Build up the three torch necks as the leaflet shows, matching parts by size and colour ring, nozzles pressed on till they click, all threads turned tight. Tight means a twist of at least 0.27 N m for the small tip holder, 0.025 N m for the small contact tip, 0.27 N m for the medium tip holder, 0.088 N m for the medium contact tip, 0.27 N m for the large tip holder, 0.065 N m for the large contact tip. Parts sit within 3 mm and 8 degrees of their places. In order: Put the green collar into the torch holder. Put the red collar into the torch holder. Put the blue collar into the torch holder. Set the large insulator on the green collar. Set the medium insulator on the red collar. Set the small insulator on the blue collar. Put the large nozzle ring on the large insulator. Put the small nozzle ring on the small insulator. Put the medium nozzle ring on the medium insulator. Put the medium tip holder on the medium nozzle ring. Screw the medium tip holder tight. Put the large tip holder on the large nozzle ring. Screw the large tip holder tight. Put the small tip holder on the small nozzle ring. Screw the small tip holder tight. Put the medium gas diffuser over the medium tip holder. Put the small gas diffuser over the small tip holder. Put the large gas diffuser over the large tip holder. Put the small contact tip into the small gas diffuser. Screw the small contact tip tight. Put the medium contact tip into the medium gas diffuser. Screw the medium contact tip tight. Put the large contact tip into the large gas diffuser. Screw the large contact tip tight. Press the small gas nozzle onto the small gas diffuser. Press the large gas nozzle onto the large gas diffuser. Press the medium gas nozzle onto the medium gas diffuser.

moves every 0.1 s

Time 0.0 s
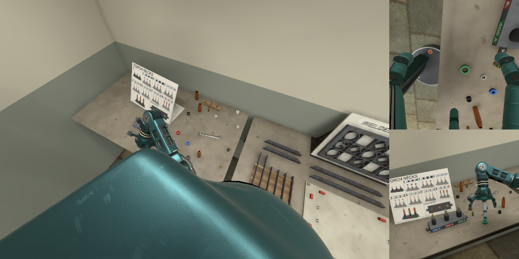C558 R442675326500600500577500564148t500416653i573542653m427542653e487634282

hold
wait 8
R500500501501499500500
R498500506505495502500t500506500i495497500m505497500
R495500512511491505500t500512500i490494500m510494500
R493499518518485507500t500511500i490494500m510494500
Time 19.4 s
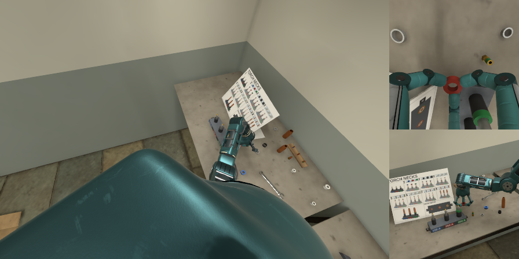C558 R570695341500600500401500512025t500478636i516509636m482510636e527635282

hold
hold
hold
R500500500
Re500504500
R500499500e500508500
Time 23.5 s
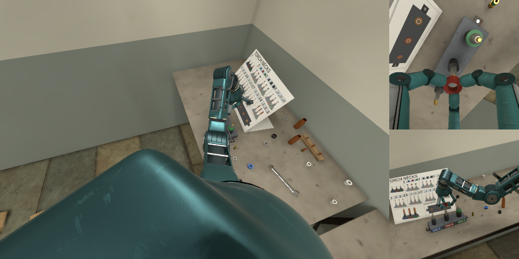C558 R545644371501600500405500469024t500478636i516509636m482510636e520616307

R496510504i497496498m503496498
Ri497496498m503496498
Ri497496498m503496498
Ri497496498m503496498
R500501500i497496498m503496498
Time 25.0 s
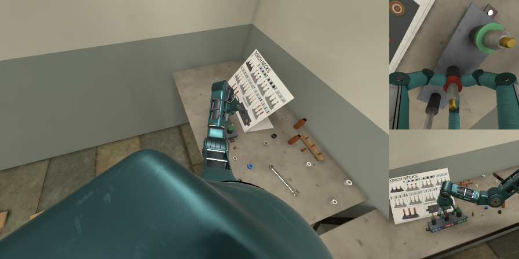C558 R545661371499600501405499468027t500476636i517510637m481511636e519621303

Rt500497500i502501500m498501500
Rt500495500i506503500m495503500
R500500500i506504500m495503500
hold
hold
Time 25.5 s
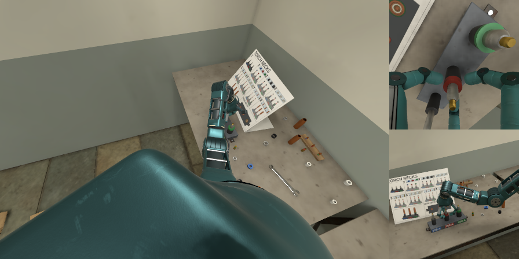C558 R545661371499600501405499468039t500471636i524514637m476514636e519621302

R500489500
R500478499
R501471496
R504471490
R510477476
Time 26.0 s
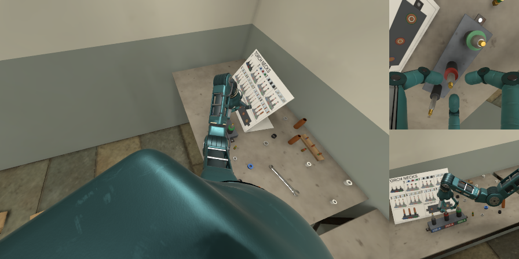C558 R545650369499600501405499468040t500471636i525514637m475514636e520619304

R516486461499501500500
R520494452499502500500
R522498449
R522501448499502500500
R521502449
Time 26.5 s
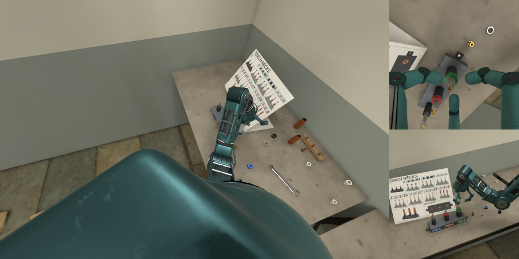C558 R556646342499600501404500470040t500471636i525514637m475514636e524630291

R521504450499501500500
R521506450499502500500
R521510450
R520514451499501500500
R518521455499501499500
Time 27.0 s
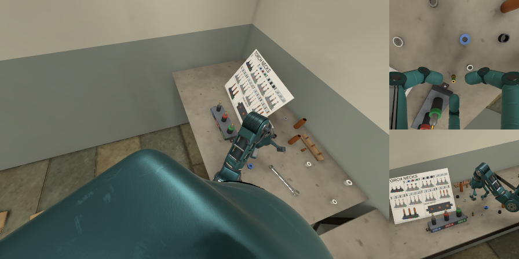C558 R567651315499600501404500473040t500471636i525514637m475514636e527640273

R517529459499502499500
R513538467
R509542477
R505537488
R502527495
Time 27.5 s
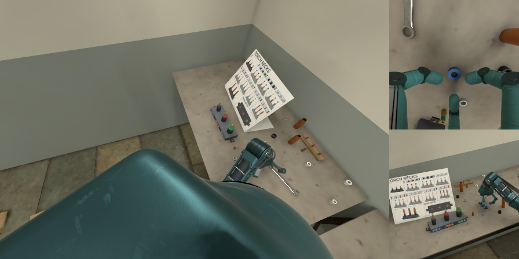C558 R573670302500600500403500474040t500471636i525514637m475514636e520646255

R501514499
hold
R500500500
hold
R500501500
R500507501
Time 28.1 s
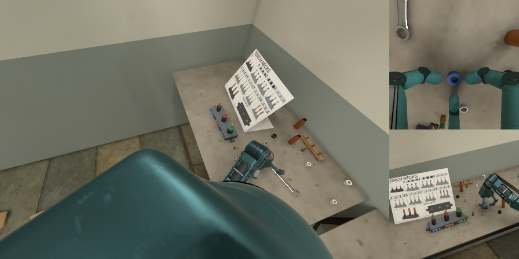C558 R573673302500600500403500474040t500471636i525514637m475514636e519646253

R499513500t500504500i497498500m502499500
R499513500t500506500i495497500m504497500
R500510500
R500505500t500504500i495497500m504497500
Ri495497500m504497500
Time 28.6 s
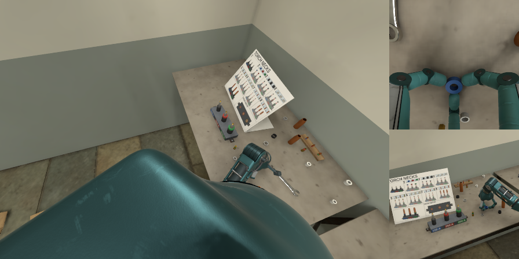C558 R573678302500600500403500474030t500477636i520511637m480512636e517647251

Rt500503500m504498500
Rt500503500i495497500m504497500
R500499500t500504500i498499500m502499500
R499491501t500500499i498499498m502499498
R497482503500498500500t500501497i495497496m505497496
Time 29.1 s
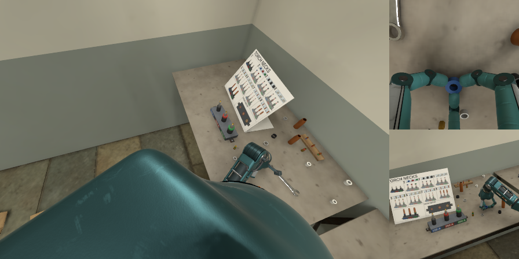C558 R572675302500600500403500474023t500479637i516509637m483510637e517647251

R488474510500492500500
R478470517500487500500t500502499i496498498m504498498
R472471522500483500500
R471474523500482501500
R471477523500482501500
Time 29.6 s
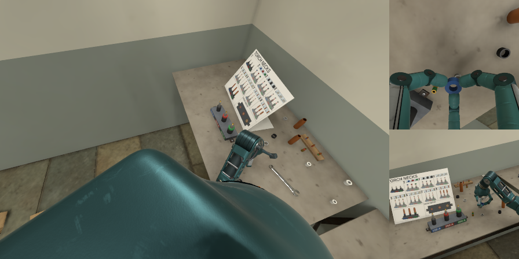C558 R560661312500600500414501449022t500479636i515509636m483510636e519645258

R471478524500482501500
R471479526500482500500
R471479529500482500500
R473480534500482501500
R475481539500483501500
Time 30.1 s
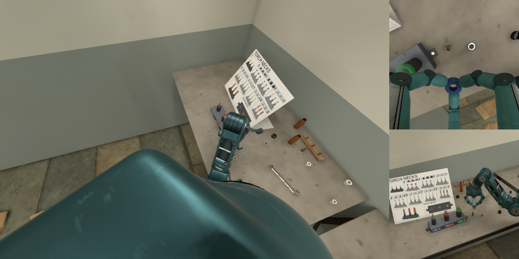C558 R546650327501600500434500425022t500479636i515509636m483510636e519642271

R479483544500485501500
R483485547500487501500
R489487550501489500500
R493489551501491500500
R497492552501494500500
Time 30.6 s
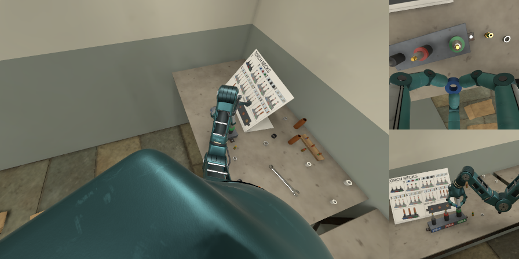C558 R537642355500600499454499411022t500479636i515509636m483510636e519631291

R500495553501495500500
R502497554501496500500
R503499553501497500500
R504502552502497500500
R504505549502497500500
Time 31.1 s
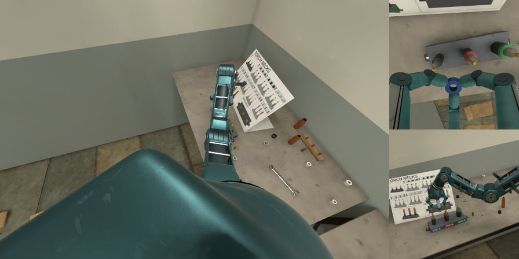C558 R538641381500600499461499408022t500479636i515509636m483510636e521614308

R503509536502498500500
R502512521502499500500
R502509509m503497498
Rm503497498
R501501500m503497498
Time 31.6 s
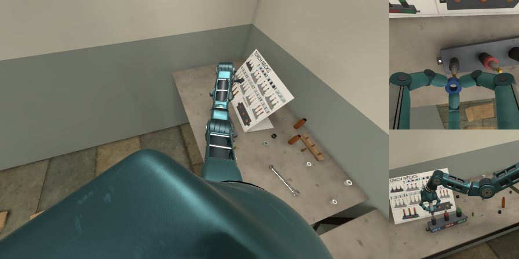C558 R539645392500600500463500407022t500479636i515509636m483510636e521606313

Rm503497498
Rm503497498
R501507499m503497498
R502514498m503497498
R501520498m503497498
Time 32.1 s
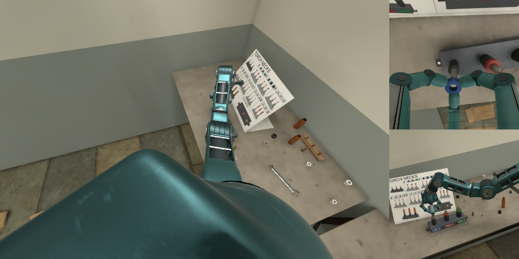C558 R539650392500600500463500407022t500479636i515509636m483510636e522608312

R500523499m503497498
R500524500501500499500m503497498
R500522500t500501499i497498498m503498498
R500516500500500500500t500501500i499499500m501499500
R500509501t500499500i501500500m499500500
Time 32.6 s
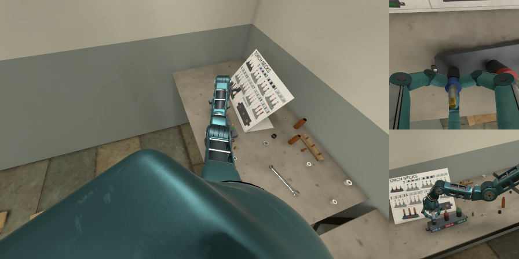C558 R539660392501600500462501407023t500479636i516509637m483510636e521611310

Ri501501500m499501500
R500501500t500498500i502501500m498501500
Rt500497500i502501500m498501500
Rt500494500i506503500m495503500
Rt500496500m496502500
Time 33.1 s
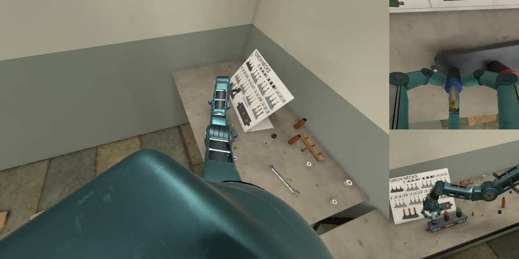C558 R539661392501600501462501407032t500474636i520511636m479512636e521611310

hold
R500498499i502501500
R500489500
R500478499
R500467496
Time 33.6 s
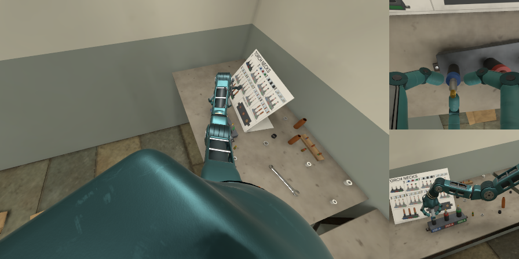C558 R539655391501600501462501407036t500473636i523513637m477513636e521610311

R500463489500501500500t500499500i501501500m499501500
R498473473500502500500
R497488457499503500500
R497499448499503500500
R497502446499503500500
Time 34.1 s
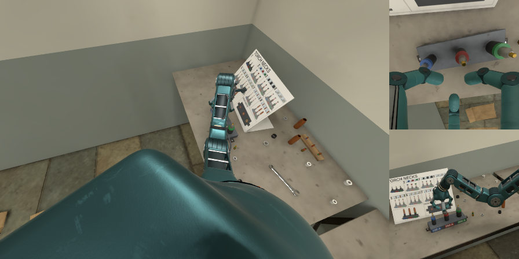C558 R538645372501600502459502409039t500472636i524514637m476514637e520621302

R497504445499504501500
R497505445498504501500
R499506445498505500500
R502506446498506500500
R505507446499509500500
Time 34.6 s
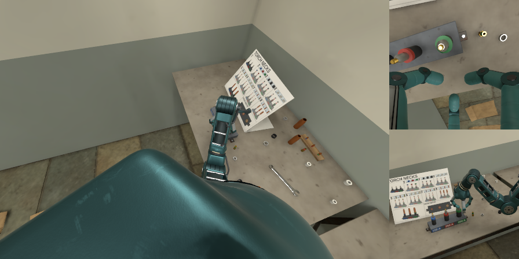C558 R537647343501600502450502413039t500472636i524514637m476514637e518636283

R509509447499511500500
R515511450498513501500
R521513454498516501500
R525514463499518500500
R528514471499518500500
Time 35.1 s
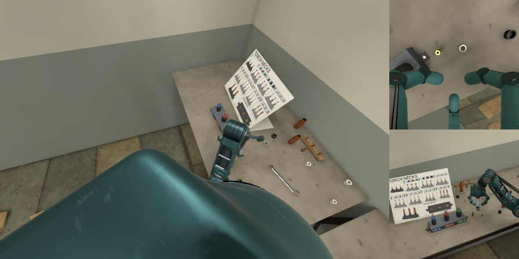C558 R547653319500600501428501431039t500472636i524514637m476514637e518644265

R531514480499518500500
R535514487499519500500
R541514496499518500500
R546513503500517499500
R549511511500515499500
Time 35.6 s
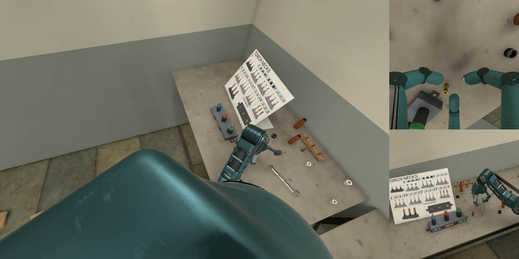C558 R569661315500600500409500458039t500472636i524514637m476514637e523644263

R549508518500512499500
R548506524500509499500
R547505527500507499500
R545504530500505499500
R543503533501504499500
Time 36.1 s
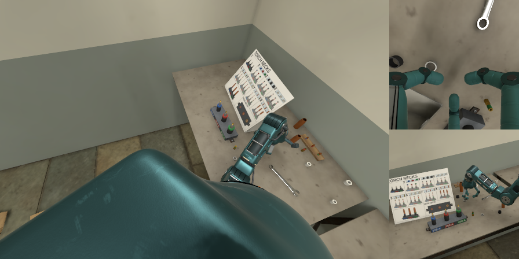C558 R594664329499600500404499472039t500472636i524514637m476514637e538635276

R543502534501504499500
R542502534501503499500
R539504532501503499500
R536507529501503499500
R526511521
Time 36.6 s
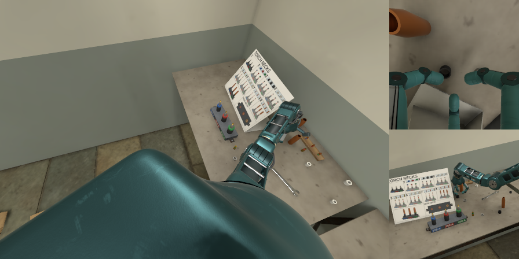C558 R614667344499600500402499478039t500472636i524514637m476514637e554616291

R514516513
R505514507501500499500
hold
hold
hold
